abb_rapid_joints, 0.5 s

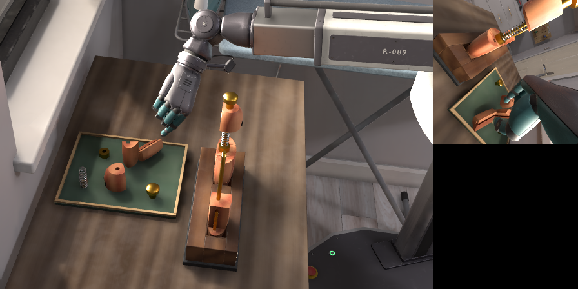R joints 29 81 110 44 -70 -121, 664 -202 108, 41 -14 -90, 32 95 0, 18, tips 15 21 122, 15 74 123, 7 36 87, -8 31 79, -18 33 70. Torso joints 710. Base. Camera 930 810 1053, -26 -68 -69, -96 28 9
MoveAbsJ [29.0,80.8,110.2,44.0,-69.7,-120.7], vmax, fine, tool0;
g_MoveTo 18.3;
Set_thumb [14.7,21.5,121.9];
Set_index [15.1,73.6,122.9];
Set_middle [6.7,35.9,86.5];
Set_ring [-8.4,30.9,78.5];
Set_little [-18.2,32.5,70.2];
Set_torso [709.5];
Set_base [0.0,0.0,0.0];

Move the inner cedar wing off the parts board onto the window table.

MoveAbsJ [25.4,82.5,224.8,40.4,-85.3,-121.9], vmax, fine, tool0;
g_MoveTo 21.8;
Set_thumb [15.2,18.7,122.0];
Set_index [15.2,75.9,122.7];
Set_middle [6.7,35.9,86.6];
Set_ring [-8.4,30.8,78.2];
Set_little [-17.8,32.8,70.7];
Set_base [0.1,-0.1,0.0];
